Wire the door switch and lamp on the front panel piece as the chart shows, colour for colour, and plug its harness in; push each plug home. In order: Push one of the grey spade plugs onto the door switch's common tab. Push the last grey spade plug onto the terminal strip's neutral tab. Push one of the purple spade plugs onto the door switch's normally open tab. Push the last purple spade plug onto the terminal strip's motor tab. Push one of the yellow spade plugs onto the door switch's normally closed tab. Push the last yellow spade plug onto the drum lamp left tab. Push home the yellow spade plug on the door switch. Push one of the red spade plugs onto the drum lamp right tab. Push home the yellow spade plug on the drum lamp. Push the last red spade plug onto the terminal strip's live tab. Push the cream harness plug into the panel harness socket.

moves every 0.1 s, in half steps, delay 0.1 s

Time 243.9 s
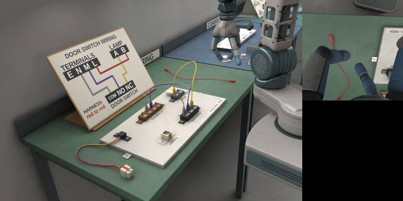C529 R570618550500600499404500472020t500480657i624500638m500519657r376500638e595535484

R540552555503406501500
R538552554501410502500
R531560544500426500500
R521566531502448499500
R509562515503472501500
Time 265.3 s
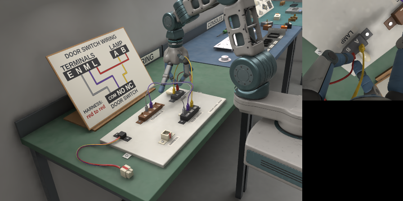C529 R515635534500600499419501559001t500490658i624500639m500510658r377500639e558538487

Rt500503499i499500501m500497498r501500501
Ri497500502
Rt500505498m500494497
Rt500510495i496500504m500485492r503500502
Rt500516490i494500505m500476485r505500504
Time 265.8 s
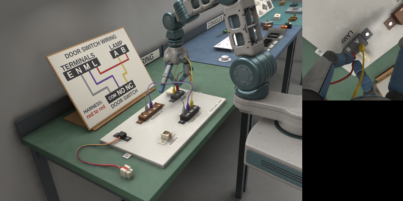C529 R515635534500600499419501559001t500490658i621500640m500511658r377500639e558538487

Rt500519488i493500505m500472481r507500506
Ri493500505r507500505
Rt500518489i493500505m500473482r507500505
Rt500514492i493500505m500479487r507500505
Rt500510494i493500505m500485491r507500505
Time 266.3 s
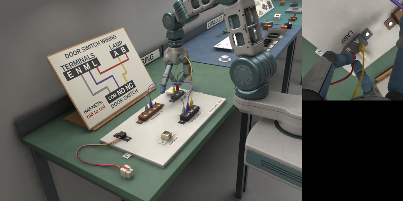C529 R515635534500600499419501559000t500491657i613500647m500510658r386500646e558538487

Rt500506497i496500502m500491495
Rt500507497i501500499m500489495r501500500
Rt500508496i503500498m500488494r498500499
R500502500i504500498m500486493r497500498
R500510500t500509495i502500499m500485492r499500499
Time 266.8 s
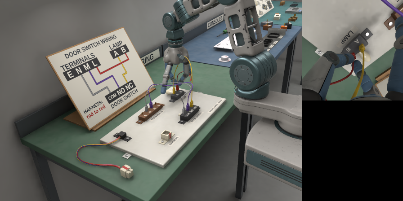C529 R515635534500600499419501559000t500491658i608500650m500510658r391500650e558538487

R500516500t500510494m500484491r499500499
Rt500511494i499500501m500483490r501500501
R499514498t500512493i498500501m500482489r502500501
hold
Rt500513493m500480488
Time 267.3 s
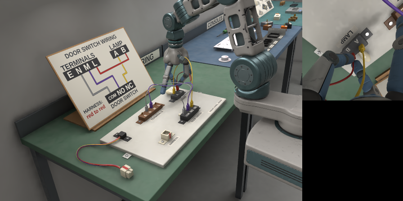C529 R515636535500600500419500559000t500491657i610500650m500510658r390500649e557538487

Rt500514492i497500502m500479487r503500502
Rt500515492i496500502m500478487r504500502
R504516500t500515491i496500503m500476485r504500503
R504518500t500516491i496500502r504500502
R503518498t500517490i496500502m500474483r504500502
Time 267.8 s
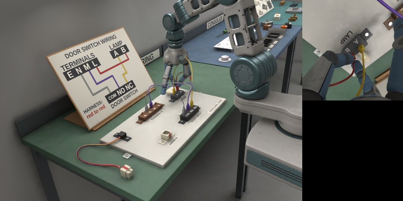C529 R515636534500600500419500559000t500491657i605500652m500510657r395500652e557538487

hold
Rt500518489i497500502m500472482r504500502
hold
R503518501i497500501r503500502
R503520501
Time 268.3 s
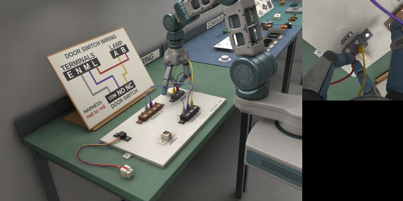C529 R515637534500600500419500559000t500491657i600500655m500510657r400500655e557538487

R503524501
hold
R503522501499500498500
hold
hold
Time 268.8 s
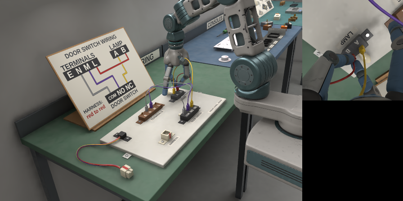C529 R515637534500600500419500559000t500492657i598500655m500509657r402500656e557538487

R503524501
R503528501
hold
R501522502
hold
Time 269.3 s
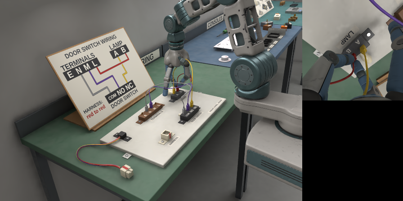C529 R515638535500600500419500559000t500492657i598500655m500509657r402500656e557538487

hold
R500524496
R500526496
hold
hold
R500512500
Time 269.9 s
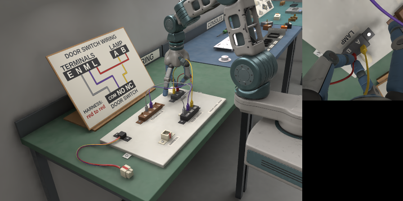C529 R515638535499600500419499559000t500492657i598500655m500509657r402500656e557538487

R501500502
R501496502
R500496500
R500498500t500516491i499500501m500476485
R500502500t500511495m500484491r501500500
Rt500509496m500487493
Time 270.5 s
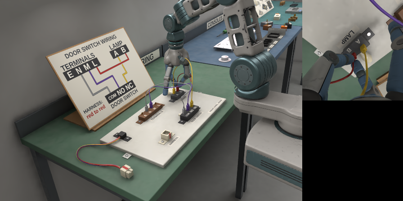C529 R515637535500600499419501559000t500491657i598500656m500509658r402500656e557538487

hold
Rt500511494m500484490
Rt500513493m500481489
Rt500513492i501500499m500480487r499500500
Rt500507495i508500496m500487492r493500496
Rt500497498i517500490m500500497r485500491
Rt500490500i518500489m500509500r480500487
Rt500489501i514500490m500511500
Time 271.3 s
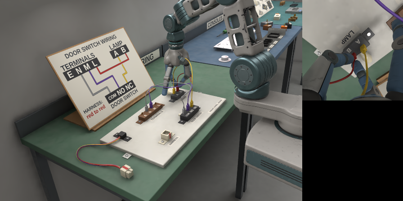C529 R515638535500600499419501559004t500488656i610500649m500511657r391500649e557538488

Ri513500490m500510501r488500491
Rt500497501m500505501r493500494
Rm500501500r494500496
Ri504500497
Rr497500498
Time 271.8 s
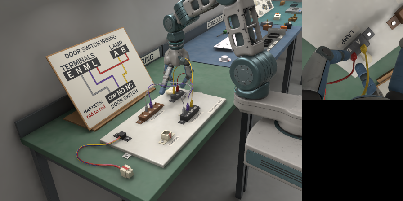C529 R516638535500600499419501559021t500480658i623500639m500520658r377500639e557538488

hold
hold
R496500493
R488500484
R480500475
R478500471
